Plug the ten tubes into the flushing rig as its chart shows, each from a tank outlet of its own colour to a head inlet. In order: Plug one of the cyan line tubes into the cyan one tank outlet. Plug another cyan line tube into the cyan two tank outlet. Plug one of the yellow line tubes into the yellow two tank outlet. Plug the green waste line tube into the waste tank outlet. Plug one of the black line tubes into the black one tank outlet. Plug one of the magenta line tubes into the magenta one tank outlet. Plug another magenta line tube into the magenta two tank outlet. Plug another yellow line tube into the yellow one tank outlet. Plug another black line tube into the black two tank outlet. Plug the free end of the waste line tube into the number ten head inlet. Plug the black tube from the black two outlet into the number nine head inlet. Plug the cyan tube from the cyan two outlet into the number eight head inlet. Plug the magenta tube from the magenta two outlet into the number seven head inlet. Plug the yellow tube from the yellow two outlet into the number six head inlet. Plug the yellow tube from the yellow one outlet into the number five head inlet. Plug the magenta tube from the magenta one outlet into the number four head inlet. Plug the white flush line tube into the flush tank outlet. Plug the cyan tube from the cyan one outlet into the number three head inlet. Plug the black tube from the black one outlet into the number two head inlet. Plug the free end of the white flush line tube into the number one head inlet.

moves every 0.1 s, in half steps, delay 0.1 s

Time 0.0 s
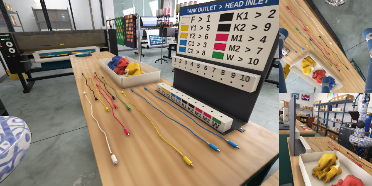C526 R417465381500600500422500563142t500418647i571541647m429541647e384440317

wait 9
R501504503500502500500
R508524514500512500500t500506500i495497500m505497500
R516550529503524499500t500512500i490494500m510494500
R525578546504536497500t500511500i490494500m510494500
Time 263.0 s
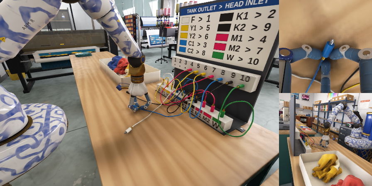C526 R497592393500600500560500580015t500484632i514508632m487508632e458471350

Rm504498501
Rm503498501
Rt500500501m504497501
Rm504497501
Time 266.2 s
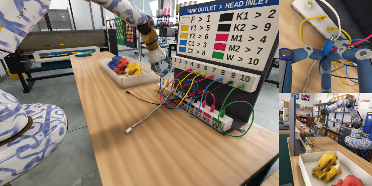C526 R531555415538592513562486423003t500487632i509506631m497503632e445467364

R563516535537556490500
R561524533529542493500
R552522526515522496500
R536516518
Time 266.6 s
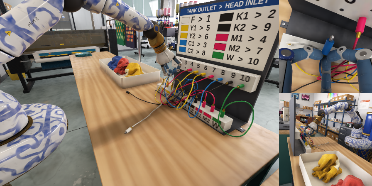C526 R545557423548586517527504404003t500487632i509506631m498503632e448476372

R517508508
Rt500506497i495497497m506495496
Rt500505498i496497498m504496497
R498500500502500498500
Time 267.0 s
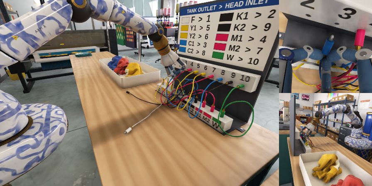C526 R550559425550585517523506403003t500487633i509506631m498503632e451482374

Rt500505497m505495496
hold
hold
R508498501498500504500
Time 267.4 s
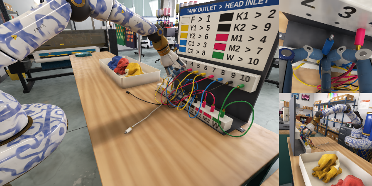C526 R549559425551584518523507403003t500486633i509506632m498503632e451481374

R514496501
R514496503498500504500
R512496503
R512496503500500502500
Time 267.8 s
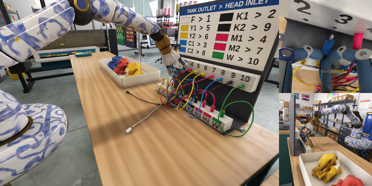C526 R552559426549586517523506403003t500486633i509506632m498503632e453484374

R512500505
R512498505
R508498505500500498500
R504494500503500492500
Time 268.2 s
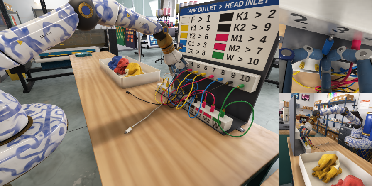C526 R554558427548586517523506403003t500486633i509506632m498503632e456488374

R500490498507498489500
R498486498510498483500t500507496i495496496m507494494
R500484496510498481500i494496495
R500482496510498479500t500508495i493496495m508494493
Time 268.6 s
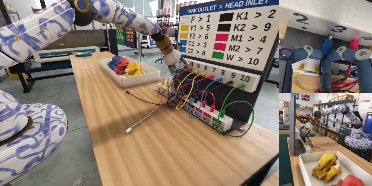C526 R554557427554582521525508403003t500486633i509506632m497503633e453483373

R500480498512498479500
R504482498510498481500
R506484499508500485500
R506488499507500491500
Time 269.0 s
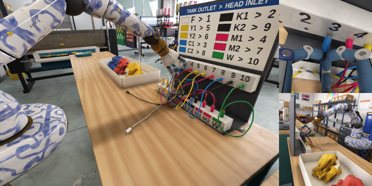C526 R554554426564572527528511405003t500486634i509505631m498504632e448476373

hold
hold
R506496501
R508496501500502498500
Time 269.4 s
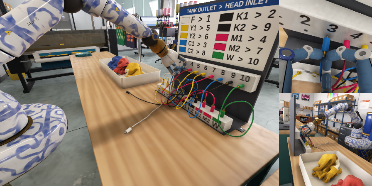C526 R554553426567569529529513405003t500486634i509505631m498504632e447475372

R510496501
R514498503
R518498504
R520496504
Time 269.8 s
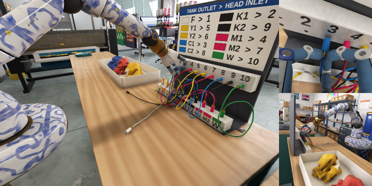C526 R554553426567569529529512405003t500486634i509505631m498504632e447476373

R520498504
R517498506
R519498506
hold
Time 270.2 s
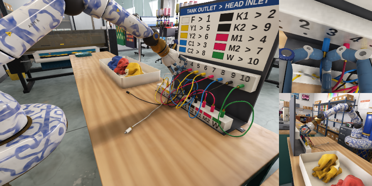C526 R555553427567569529529512405003t500487633i509506631m498504631e448477373

R518498504
hold
Rt500507496m507493495
R510500501t500504497i497498498m502496497
R502500496t500498499i503501500m492501500
R495498493t500494500i507504502m486505502
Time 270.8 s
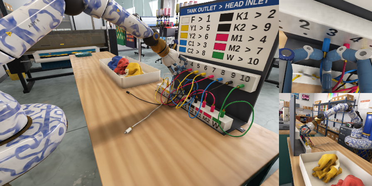C526 R555553427567568529529512405003t500486633i509506631m498504631e448476373

R487496491t500494500i508504502m484506502
R477488490i506503502m487506502
R471476487498498500500m491504501
R452466483488490501500
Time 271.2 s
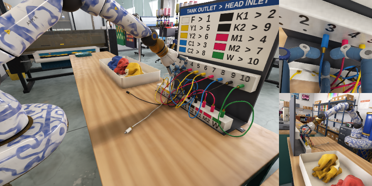C526 R553552425568568529528513405023t500480633i516509632m483510632e445473372

R434462479476480499500
R432476481464468498500t500501500m502499500
R435494485452458497500m504498500
R439504488444452496500e478474482
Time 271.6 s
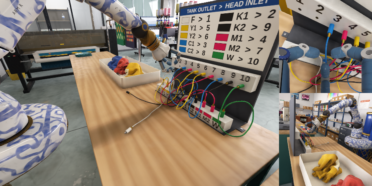C526 R540545421564571528542497409027t500480633i517510632m479512633e437463368

R437504487444450496500e480476484
R437504485446452498500
R433506487446450500500
R431508491445448502500
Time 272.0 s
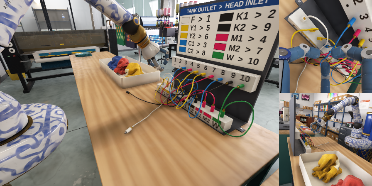C526 R527546418558579520569465437024t500480633i517510633m482510633e431457365

R432512495447448504500
R437528509451446507500
R439544526452444513500
R440556538458444520500
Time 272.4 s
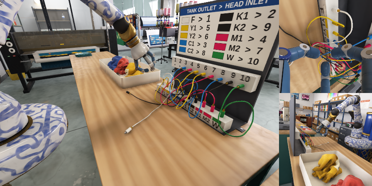C526 R512550417551586510586451485024t500480633i517510633m482510633e428455364

R437560542461442526500
R437560540467442531500
R437562540472442533500
R444566538482444538500
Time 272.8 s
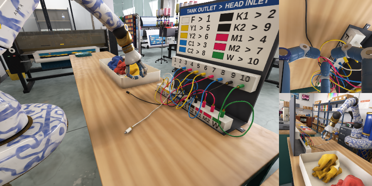C526 R498562425532595502588469535024t500481633i517510633m482510633e435462369

R450566533490450541500
R465554524496460534500
R478538516499474524500
R489518507501486514500
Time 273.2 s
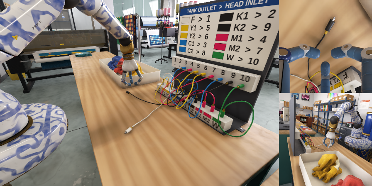C526 R487576432506600499574496567024t500481633i517510633m482510633e446473372

R496506502
hold
hold
R497522506502506500500
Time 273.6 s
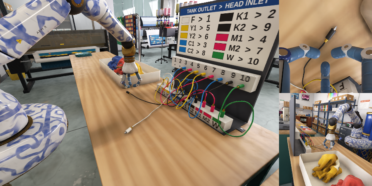C526 R485578433500600500569500572024t500481633i517510633m482510633e448476372

R493546509502512500500
R493556509500512500500
R493552505500508500500
R498538504
